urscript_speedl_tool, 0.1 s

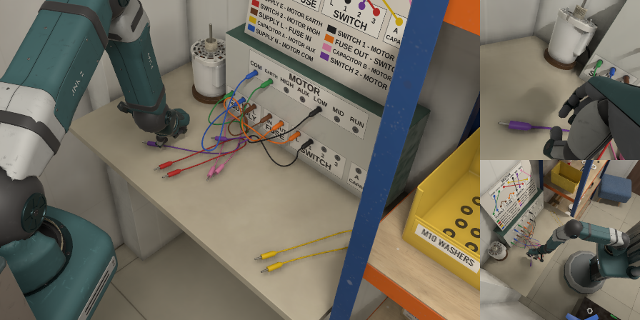R -168 875 978, -24 95 19, 61 0 79, 9, tips 17 30 106, 18 64 108, 7 43 74. Base. Camera 1717, 1 70 72, 100 -1 0

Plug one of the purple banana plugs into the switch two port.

speedl(in_tool([0.067, -0.015, 0.063, 0.05, 0.00, -0.18]), a=5)
rq_move(223)
set_thumb([0.000, 0.000, 0.000])
set_index([0.000, 0.000, 0.000])
set_middle([0.000, 0.000, 0.000])
set_base([0.000, 0.000, 0.00])
